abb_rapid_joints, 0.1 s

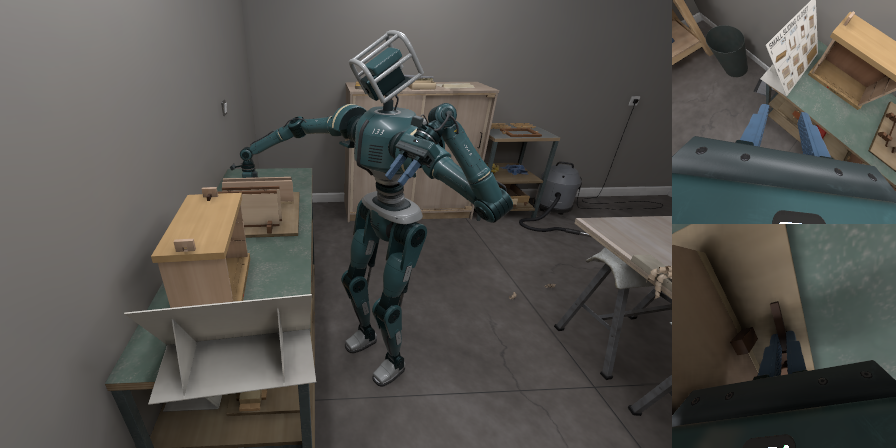R joints 57 73 -87 48 110 -62 0, 383 -649 34, 7 8 -99, -52 -85 -10, 9. L joints 2 74 57 134 91 -107 31, 327 395 463, 72 0 -70, -1 -100 -1, 42. Torso joints 499. Base. Camera 976 1085 840, -48 -73 -49, -84 55 0
T_ROB_R: MoveAbsJ [56.8,72.9,-86.8,47.8,109.6,-61.5,-0.3], vmax, fine, tool0;
T_ROB_R: g_MoveTo 9.0;
T_ROB_L: MoveAbsJ [2.1,74.2,57.2,134.5,90.5,-106.7,31.4], vmax, fine, tool0;
T_ROB_L: g_MoveTo 42.0;
Set_torso [499.4];
Set_base [0.0,0.0,0.0];

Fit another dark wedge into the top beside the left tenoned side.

T_ROB_R: MoveAbsJ [56.6,73.1,-86.2,47.1,110.9,-62.1,-2.0], vmax, fine, tool0;
T_ROB_R: g_MoveTo 0.0;
Set_base [0.1,0.1,0.0];
